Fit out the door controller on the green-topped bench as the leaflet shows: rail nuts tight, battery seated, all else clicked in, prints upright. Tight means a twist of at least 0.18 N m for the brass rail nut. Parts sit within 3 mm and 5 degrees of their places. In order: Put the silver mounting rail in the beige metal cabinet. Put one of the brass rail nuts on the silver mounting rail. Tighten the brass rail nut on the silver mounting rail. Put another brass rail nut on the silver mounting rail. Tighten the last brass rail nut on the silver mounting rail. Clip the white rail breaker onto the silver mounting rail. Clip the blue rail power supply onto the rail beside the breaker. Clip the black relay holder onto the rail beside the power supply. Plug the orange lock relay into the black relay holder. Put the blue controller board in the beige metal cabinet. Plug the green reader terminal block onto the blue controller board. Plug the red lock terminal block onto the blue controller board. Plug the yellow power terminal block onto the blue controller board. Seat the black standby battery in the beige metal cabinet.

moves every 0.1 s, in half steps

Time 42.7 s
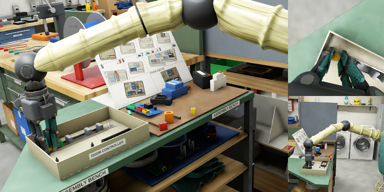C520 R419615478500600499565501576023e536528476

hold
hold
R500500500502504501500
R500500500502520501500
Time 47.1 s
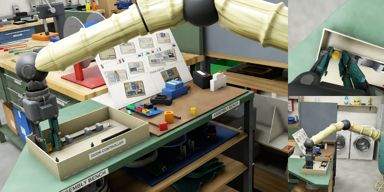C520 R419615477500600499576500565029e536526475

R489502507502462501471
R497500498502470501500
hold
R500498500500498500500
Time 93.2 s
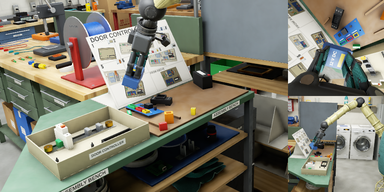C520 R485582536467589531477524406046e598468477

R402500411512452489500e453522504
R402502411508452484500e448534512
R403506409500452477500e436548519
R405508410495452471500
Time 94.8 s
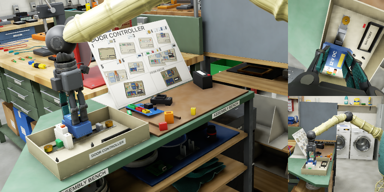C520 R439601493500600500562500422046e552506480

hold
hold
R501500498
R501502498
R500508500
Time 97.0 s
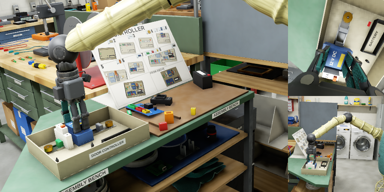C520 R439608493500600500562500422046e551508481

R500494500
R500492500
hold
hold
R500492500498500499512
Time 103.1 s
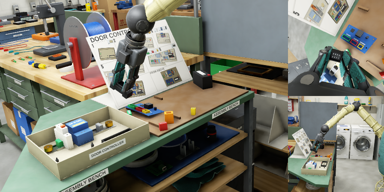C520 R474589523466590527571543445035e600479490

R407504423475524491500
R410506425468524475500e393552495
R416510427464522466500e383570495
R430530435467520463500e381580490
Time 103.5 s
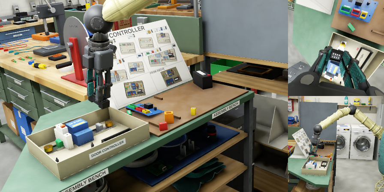C520 R455590507488599509565515426035e577489487

R445550449473516467500
R469558471486508482500
R491554492496502495500
R504538500
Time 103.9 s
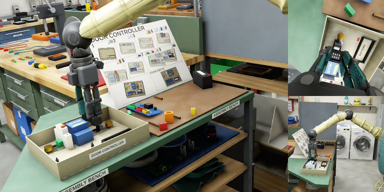C520 R450602502500600500562499421035e561502486

R503524499
R500512500
R500504500
hold
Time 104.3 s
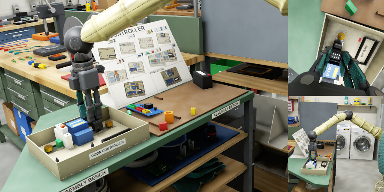C520 R449604502500600500562500422035e560503486

hold
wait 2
R500502500
R500504500
R498510499
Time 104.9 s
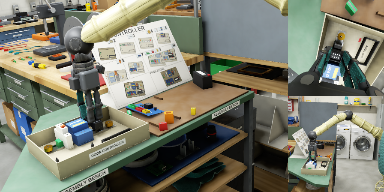C520 R450605502500600500562500422035e560503486

R501514498
R501516498
R500514500
R500510500
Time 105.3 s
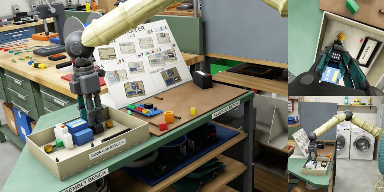C520 R450608502500600500562500422035e560505487

R500504500
hold
hold
R500510500
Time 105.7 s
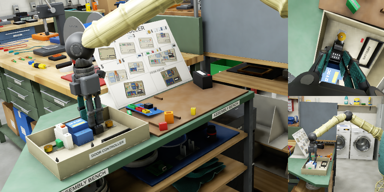C520 R450609502500600500562500422035e560505487

R500522500
R501528498
R501534498
R501532498e496516507
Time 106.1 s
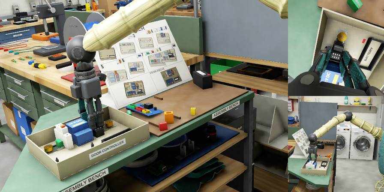C520 R450611502499600500562501422035e559506487

R500526500e496516507
R500518500e498510503
R500510500e499506502
R500502500e499502502
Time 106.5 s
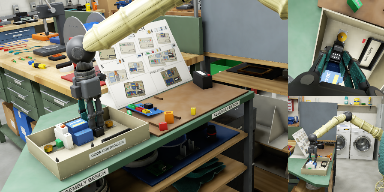C520 R450611502500600500562500422035e559506487

R500496500
R500494500
hold
hold
R501494498500500500510
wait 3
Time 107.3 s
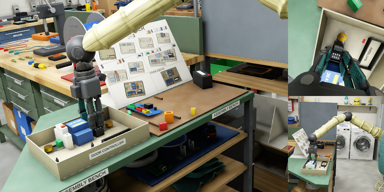C520 R450611502500600500562500422035e559506488

hold
hold
R500500500
hold
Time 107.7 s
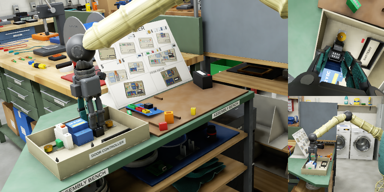C520 R450610502500600500562500422045e560506487

hold
hold
R501472498
R504444500502498501500
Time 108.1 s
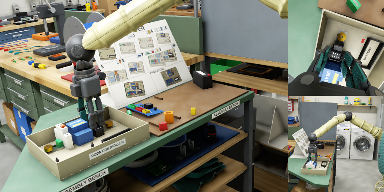C520 R450609502500600500562500422045e560505487

R528430501510488514500
R556434502519476526500e602414509
R584456505527464533500
R603480505532454532500
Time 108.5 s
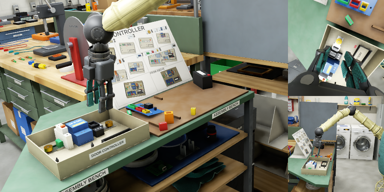C520 R460596503483598512572521434045e579488488

R615494501529448518500
R621496498523446500497e618458514
R626502503512448484497e611494538
R626510505502448471500e601520553
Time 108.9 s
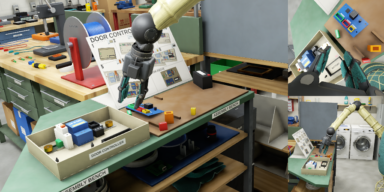C520 R483595502471594520588535468042e605478491

R617514505490450459500e584544562
R605518502481454455500
R577524501480466464500
R548526502485480474500
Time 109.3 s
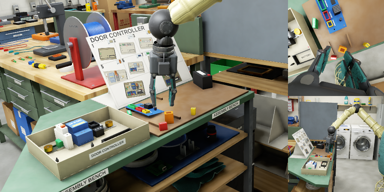C520 R509599503493600504600506502042e619487502

R522516499492490486500
R506506499
hold
hold
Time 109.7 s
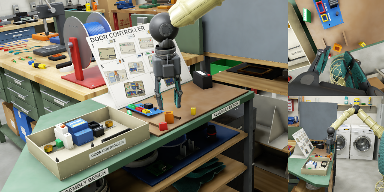C520 R512601503499600500600501507042e619489504

hold
hold
hold
R497500501
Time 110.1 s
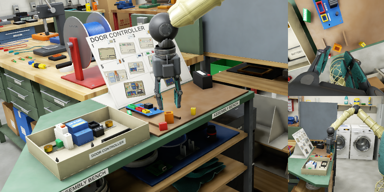C520 R512601503500600500600500507042e619489504

hold
hold
hold
R499524513500508500500
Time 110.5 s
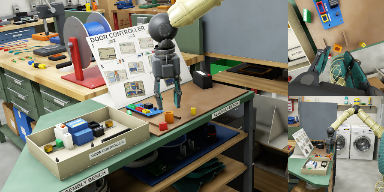C520 R511602504499600500600501506042e619489504

R499550525500512500500
R499560521498510499500
R500550507
R500526500
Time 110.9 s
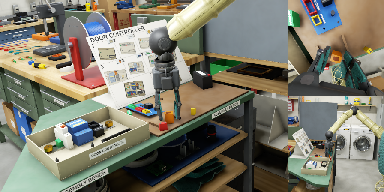C520 R511613507500600499600500500042e615493506

R499508497
Re501502503
R500500500502500501460
R500500500500500500460
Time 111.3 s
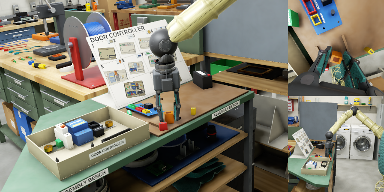C520 R511613507500600500600500500029e614494506

R499498497500500500463
hold
hold
R500500500
R500500500
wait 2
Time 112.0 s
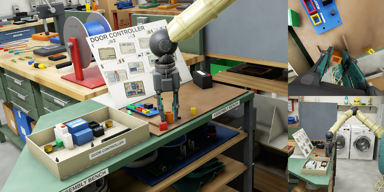C520 R511613507500600500600500500027e614494506

R500474500
R498446499
R486418496506506506500e522468480
R467412496510514514500
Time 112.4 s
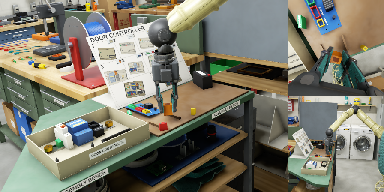C520 R510603507498600501600502498027e618490504

R437436496516524527500
R407470494521536539500
R389490490515544540500
R380492489507546535500e411470447
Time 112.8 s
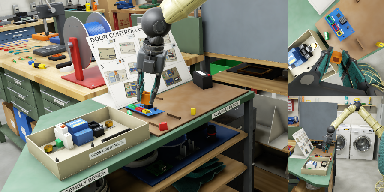C520 R492594506477596516593526475027e609479493

R380494489495546523500
R381498490484546511500
R383498491475546494500
R389500490472546478500
